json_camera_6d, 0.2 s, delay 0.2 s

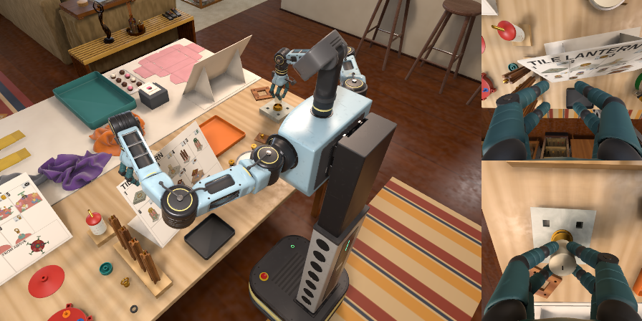R 198 -337 1765, 0 69 72, -67 53 -51, 10, tips 19 -12 130, 19 14 130, -19 18 131, -19 -16 131. L -335 50 1139, 1 69 72, 69 -53 49, 36, tips 19 26 131, 19 -26 131, -19 -26 131, -19 26 131. Base. Camera 1157, -1 -69 -72
{"right": {"position": [0.198, -0.337, 1.765], "rotation": [0.739, 0.488, -0.464, -0.674, 0.534, -0.511], "gripper": 0.010, "thumb": [0.019, -0.012, 0.130], "index": [0.019, 0.014, 0.130], "middle": [-0.019, 0.018, 0.131], "ring": [-0.019, -0.016, 0.131]}, "left": {"position": [-0.335, 0.050, 1.139], "rotation": [-0.721, -0.495, 0.485, 0.693, -0.526, 0.493], "gripper": 0.036, "thumb": [0.019, 0.026, 0.131], "index": [0.019, -0.026, 0.131], "middle": [-0.019, -0.026, 0.131], "ring": [-0.019, 0.026, 0.131]}, "base": [0.000, 0.000, 0.000]}

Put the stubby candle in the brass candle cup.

{"right": {"position": [0.198, -0.333, 1.769], "rotation": [0.738, 0.489, -0.464, -0.674, 0.536, -0.509], "gripper": 0.000, "thumb": [0.018, -0.004, 0.127], "index": [0.019, 0.003, 0.126], "middle": [-0.019, 0.001, 0.124], "ring": [-0.019, 0.001, 0.124]}, "left": {"position": [-0.335, 0.050, 1.139], "rotation": [-0.721, -0.496, 0.484, 0.693, -0.526, 0.493], "gripper": 0.036, "thumb": [0.019, 0.026, 0.131], "index": [0.019, -0.026, 0.131], "middle": [-0.019, -0.026, 0.131], "ring": [-0.019, 0.026, 0.131]}, "base": [0.000, 0.000, 0.000]}
